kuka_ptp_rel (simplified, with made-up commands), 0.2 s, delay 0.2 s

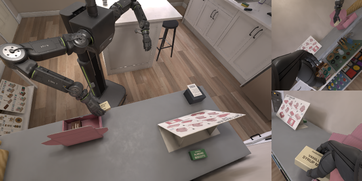R joints 57 120 -89 133 45 -23 85, 334 -441 961, 20 32 -93, 84 -54 0, 49, tips 13 6 105, 18 68 105, 3 68 106, -10 68 102, -23 67 92. L joints 46 93 -65 137 98 -20 -25, 380 205 992, 21 -27 -94, -54 77 -34, 47, tips 13 -10 105, 18 -69 105, 3 -69 105, -10 -70 102, -23 -71 92. Torso joints 743. Base. Camera 621 -675 1689, -17 52 -84, 91 40 7

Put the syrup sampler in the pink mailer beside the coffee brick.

R: PTP_REL {A1 2.29, A2 1.34, A3 -2.93, A4 -2.91, A5 -1.24, A6 -0.77, A7 3.51}
R: GRIP(34.9)
L: GRIP(46.9)
